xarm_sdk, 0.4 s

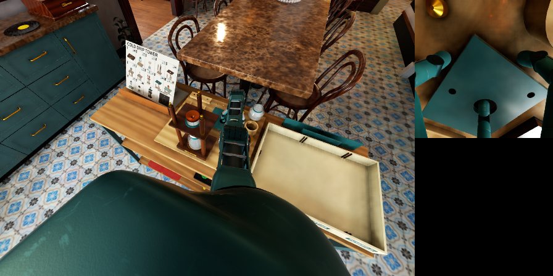R 631 274 41, -1 0 -100, -95 -32 1, 96, tips 0 -57 152, 49 28 152, -49 28 152. Base. Head 38 59. Camera 84 42 758, 41 32 -85, 62 -79 0
arm.set_servo_cartesian([630.9, 273.8, 41.3, 179.4, 0.2, -71.6])
arm.set_gripper_position(554)
arm.move_thumb(0.0, -56.7, 152.3)
arm.move_index(49.0, 28.3, 152.4)
arm.move_middle(-48.6, 28.1, 152.4)
base.move(0.0, 0.0, 0.0)
head.move(38.1, 58.6)

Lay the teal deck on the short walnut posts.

arm.set_servo_cartesian([630.8, 274.2, 37.1, 179.6, 0.2, -71.6])
arm.set_gripper_position(508)
arm.move_thumb(0.0, -50.7, 152.3)
arm.move_index(44.0, 25.8, 152.4)
arm.move_middle(-44.1, 25.6, 152.4)
